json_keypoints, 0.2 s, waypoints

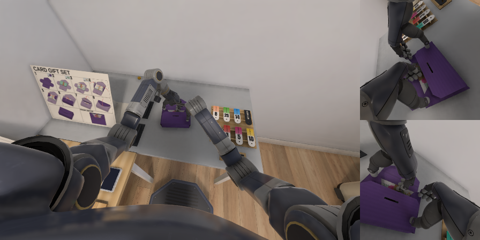R 527 35 50, -3 8 -100, 100 -2 -3, 61, tips 16 8 124, 21 84 126, 4 84 125, -12 83 121, -27 86 110. L 551 148 41, -4 22 -98, -18 96 22, 61, tips 15 -9 124, 21 -85 126, 4 -85 125, -12 -86 122, -27 -87 109. Base. Head 10 57. Camera 100 13 644, 53 9 -84, 17 -98 0
{"right": {"points": [530.5, 25.5, 169.2, 486.5, 36.1, 51.0, 567.1, 34.4, 48.3], "thumb": [16.3, 8.3, 124.4], "index": [21.0, 83.7, 125.8], "middle": [4.2, 84.1, 125.5], "ring": [-12.2, 83.3, 121.2], "little": [-27.4, 86.3, 109.7]}, "left": {"points": [555.5, 122.0, 158.3, 543.8, 186.7, 50.1, 558.3, 109.3, 32.4], "thumb": [14.9, -8.8, 124.3], "index": [20.8, -84.6, 125.7], "middle": [3.6, -84.6, 125.2], "ring": [-12.4, -85.6, 121.6], "little": [-27.4, -87.1, 109.2]}, "base": [0.0, 0.0, 0.000], "head": [0.175, 0.996]}

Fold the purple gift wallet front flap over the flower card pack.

{"right": {"points": [530.2, 25.5, 166.9, 487.6, 34.5, 48.1, 567.9, 33.2, 46.4], "thumb": [15.6, 8.8, 124.4], "index": [21.0, 84.9, 125.8], "middle": [3.7, 84.6, 125.5], "ring": [-12.2, 85.0, 121.2], "little": [-27.4, 87.1, 108.7]}, "left": {"points": [555.4, 121.6, 150.5, 543.0, 189.2, 43.8, 557.8, 110.1, 24.2], "thumb": [14.6, -8.8, 124.4], "index": [21.0, -89.4, 125.4], "middle": [3.5, -84.7, 125.2], "ring": [-12.5, -86.3, 121.6], "little": [-27.4, -87.3, 109.0]}}
